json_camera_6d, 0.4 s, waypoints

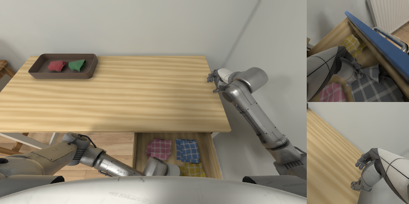R 318 -89 700, -2 41 91, -14 -90 41, 51, tips 13 17 134, 25 84 135, 7 84 135, -11 84 132. L 85 408 714, -13 55 82, -99 -7 -12, 0, tips 16 -39 136, 26 -54 136, 6 -54 137, -11 -51 131. Base. Head 0 56. Camera 1522, 0 -56 -83
{"right": {"position": [0.318, -0.089, 0.700], "rotation": [-0.991, 0.114, -0.077, -0.135, -0.903, 0.408], "gripper": 0.051, "thumb": [0.013, 0.017, 0.134], "index": [0.025, 0.084, 0.135], "middle": [0.007, 0.084, 0.135], "ring": [-0.011, 0.084, 0.132]}, "left": {"position": [0.085, 0.408, 0.714], "rotation": [0.005, 0.833, -0.553, -0.991, -0.070, -0.115], "gripper": 0.000, "thumb": [0.016, -0.039, 0.136], "index": [0.026, -0.054, 0.136], "middle": [0.006, -0.054, 0.137], "ring": [-0.011, -0.051, 0.131]}, "base": [0.000, 0.000, 0.000], "head": [0.001, 0.976]}

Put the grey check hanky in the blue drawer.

{"right": {"position": [0.317, -0.089, 0.700], "rotation": [-0.991, 0.114, -0.076, -0.136, -0.903, 0.408], "gripper": 0.051, "thumb": [0.013, 0.017, 0.134], "index": [0.025, 0.084, 0.135], "middle": [0.006, 0.083, 0.135], "ring": [-0.011, 0.084, 0.132]}, "left": {"position": [0.091, 0.409, 0.712], "rotation": [0.005, 0.831, -0.556, -0.999, -0.024, -0.046], "gripper": 0.028, "thumb": [0.015, -0.028, 0.134], "index": [0.025, -0.074, 0.135], "middle": [0.006, -0.073, 0.135], "ring": [-0.011, -0.071, 0.131]}, "base": [0.000, -0.001, 0.000], "head": [0.001, 0.976]}
